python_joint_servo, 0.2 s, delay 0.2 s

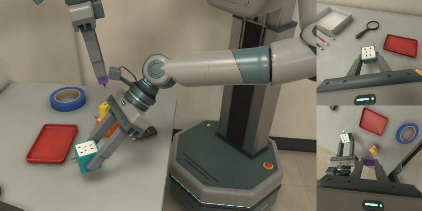R joints 96 -8 -91 41 -75 92 -103, 712 117 215, -11 13 -99, -47 -88 -6, 39. L joints 74 42 -90 91 -139 47 55, 819 230 64, 70 -15 -70, -22 -98 -1, 50. Torso joints 693. Camera 1036 767 588, -51 -65 -56, -79 61 0
right.servo_j([1.674, -0.134, -1.582, 0.713, -1.317, 1.602, -1.805])
right.gripper.move(0.039)
left.servo_j([1.297, 0.730, -1.569, 1.589, -2.425, 0.826, 0.957])
left.gripper.move(0.050)
torso.move(0.693)

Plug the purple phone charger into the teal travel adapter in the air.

right.servo_j([1.673, -0.135, -1.583, 0.712, -1.318, 1.601, -1.805])
right.gripper.move(0.029)
left.servo_j([1.363, 0.825, -1.600, 1.922, -2.378, 0.998, 0.967])
left.gripper.move(0.039)
